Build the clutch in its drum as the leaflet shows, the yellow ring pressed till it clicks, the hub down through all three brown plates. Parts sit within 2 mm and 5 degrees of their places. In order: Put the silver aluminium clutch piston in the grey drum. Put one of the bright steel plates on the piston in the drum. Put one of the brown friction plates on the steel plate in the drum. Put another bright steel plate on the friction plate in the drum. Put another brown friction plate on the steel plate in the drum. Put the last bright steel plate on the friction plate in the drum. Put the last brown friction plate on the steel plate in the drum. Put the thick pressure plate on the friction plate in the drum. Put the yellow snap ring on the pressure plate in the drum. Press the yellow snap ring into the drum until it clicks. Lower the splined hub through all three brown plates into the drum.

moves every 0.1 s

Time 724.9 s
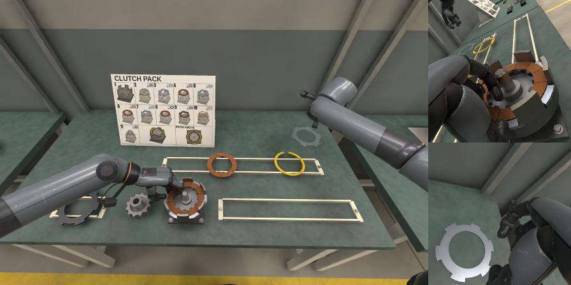C548 R606626390500600500565500576023t517519608i526573609m506544575r487541567e612575282 L466643319528596491408524469013t517476608i526436610m506456571r487459564e379579250

Lm500501501
R500501500 L500500500t500499500
R500509500 L499491500m500501501
R500519500 L496481501t500502500i500497500m500500502
R500530500 L488474503500499502500t500507501i501490500r500500501
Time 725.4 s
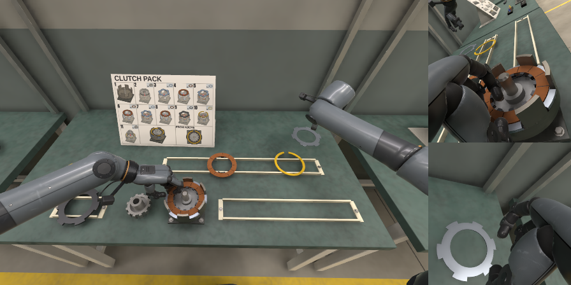C548 R606630390500600500565500576023t517519608i526573609m506544575r487541567e612576282 L466639319528596491408524469012t517475608i526435610m506457572r487459564e378576250

R500537500 L477473504501499504500t500507501m500500502r500500502e491473494
R499540500 L465481507502499505500t501505500e492473492
R499538500 L455489510502499507500i500498499m500500501e493475491
R499530500 L451494511501499508500r500500501
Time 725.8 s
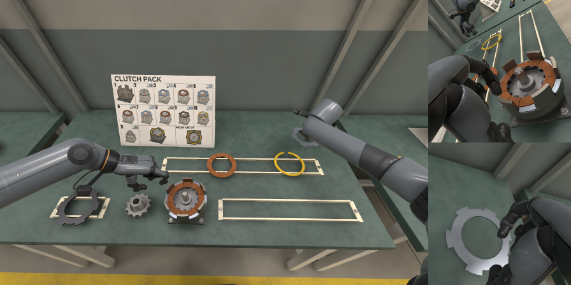C548 R606646390500600500565500576023t517519608i526573609m506544575r487541567e608583283 L451631323520598494407517468023t517481608i526426609m506457574r487459566e375566246

R500521500 L450494511502500508500
R500511499 L451494510502500508500
L452494510502499508500
L455494510502499508500
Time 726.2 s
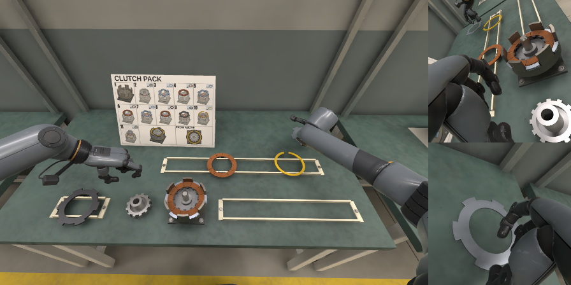C548 R606652390500600500565500576023t517519608i526573609m506544575r487541567e606585283 L430628327509600498406508467023t518481608i526426609m506456574r487459567e373558243

L459495509502499507500
L468496507501499505500
L478497505501500504500
L489498503
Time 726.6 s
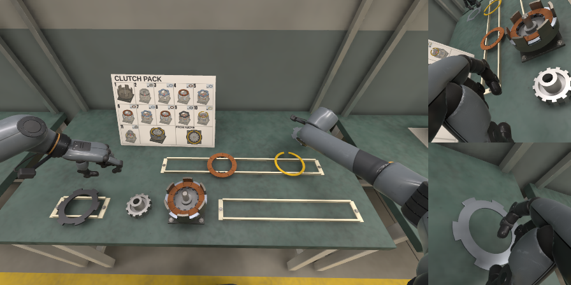C548 R606652390500600500565500576023t517519608i526573609m506544575r487541567e606585283 L415626331501600500406501466023t518481608i526426609m506456574r487459567e373556242

L497499501500500501500
hold
hold
R500507500
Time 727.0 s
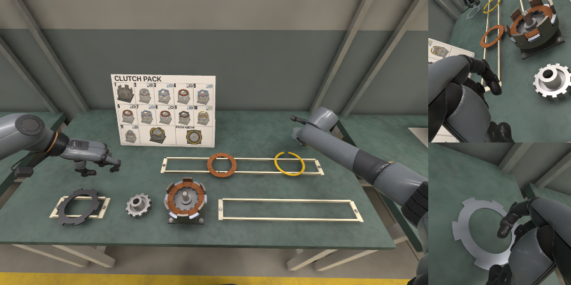C548 R606652390500600500565500576023t517519608i526573609m506544575r487541567e606585283 L414626331500600500406500466023t518481608i526426609m506456574r487459567e373556242

R499514500500500501500
R498516499
R499515499
R500512499 L500500499
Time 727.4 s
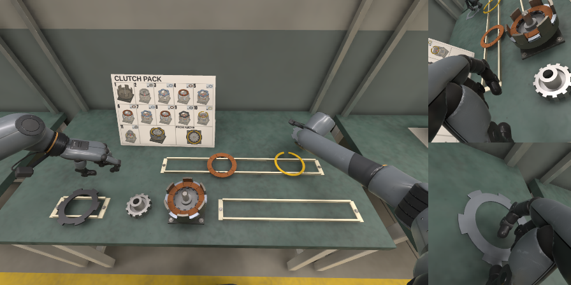C548 R606658390500600500565500576023t517519608i526573609m506544575r487541567e604588283 L414626331500600500406500466023t518481608i526426609m506456574r487459567e373555242

R500509500
R500504500
hold
hold
Rt500503500i500498501
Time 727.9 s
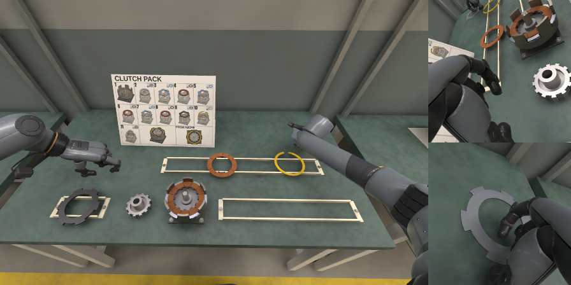C548 R606660390499600501565500576023t517519607i526573608m506544575r487541567e604589284 L414626331500600500406500466023t518481608i526426609m506456574r487459567e373555242

Rt500505500i499496500
hold
Ri499496500
Ri499496501
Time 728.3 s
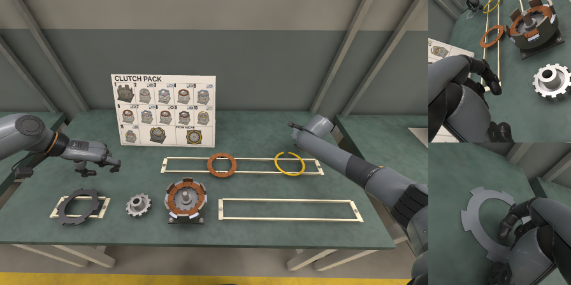C548 R606660390499600501565500576017t517524607i526569608m506544575r487541567e604589284 L414626331500600500406500466023t518481608i526426609m506456574r487459567e373555242

Ri499496501
Rt500502500i499496500
Rt500503500i499495500
Rt500504500
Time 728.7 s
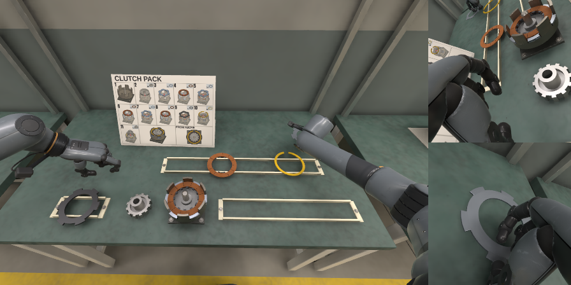C548 R606660390500600501565500576012t517526607i526564608m506544575r487541567e604589284 L414626331500600500406500466023t518481608i526426609m506456574r487459567e373555242

Ri500496501
Rt500503501i500496501
Rt500503500i500501500
Rt501503499i500497498r500500499
